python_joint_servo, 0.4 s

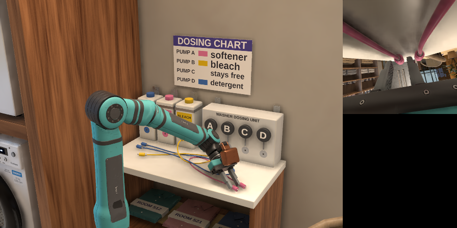R joints 13 -5 127 -55 76 120, 473 -279 23, -28 -75 -60, 94 -35 -1, 29. Camera -843 -1021 859, 74 59 -33, 62 -78 -3
arm.servo_j([0.233, -0.079, 2.216, -0.951, 1.327, 2.096])
arm.gripper.move(0.029)

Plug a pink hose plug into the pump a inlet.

arm.servo_j([0.234, -0.076, 2.225, -0.953, 1.314, 2.105])
arm.gripper.move(0.000)
